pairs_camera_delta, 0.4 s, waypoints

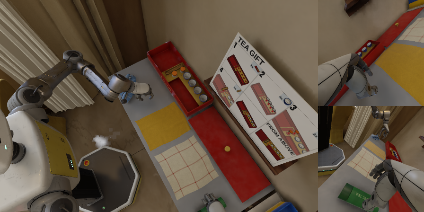R 239 486 933, 6 39 92, -39 -84 38, 75, tips 11 5 134, 24 97 136, 6 97 135, -12 97 132. L -75 -43 1169, 8 40 91, -97 23 -1, 19, tips 15 -26 134, 16 -75 136, 7 -47 80, -10 -43 71. Base. Camera 1169, -6 -39 -92

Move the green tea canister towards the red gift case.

R: position x=+7 y=+19 z=+27 rotation rx=-0.7 ry=-2.0 rz=-5.1 grip=+1 thumb thumb_x=+0 thumb_y=+0 thumb_z=+0 index index_x=+0 index_y=+0 index_z=+0 middle middle_x=+0 middle_y=+0 middle_z=+0 ring ring_x=+0 ring_y=+0 ring_z=+0 | L: position x=-18 y=+16 z=+0 rotation rx=+0.0 ry=-3.8 rz=-5.7 grip=+1 thumb thumb_x=-1 thumb_y=+0 thumb_z=+0 index index_x=+0 index_y=+0 index_z=+0 middle middle_x=+0 middle_y=+0 middle_z=+0 ring ring_x=+0 ring_y=+0 ring_z=+0 | base forward=+0 left=+0 turn_left=+0.0
